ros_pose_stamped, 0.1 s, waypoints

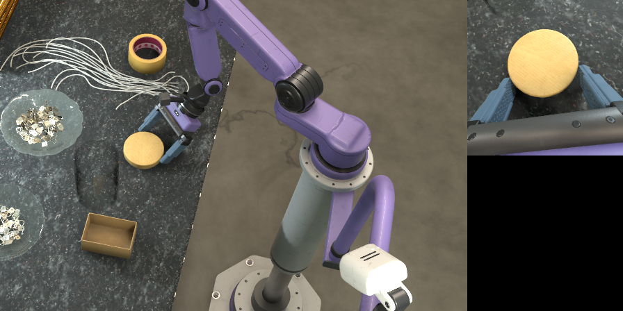R 417 -62 21, 48 47 -74, 71 -71 0, 94. Camera 244 978 1659, -1 -54 -84, -97 -19 14
pose: {position: {x: 0.4173, y: -0.0619, z: 0.0213}, orientation: {x: -0.863, y: -0.357, z: -0.331, w: 0.135}}
gripper: {position: 0.0940}

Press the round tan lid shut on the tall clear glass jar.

pose: {position: {x: 0.4169, y: -0.0623, z: 0.0213}, orientation: {x: -0.863, y: -0.357, z: -0.332, w: 0.135}}
gripper: {position: 0.0827}
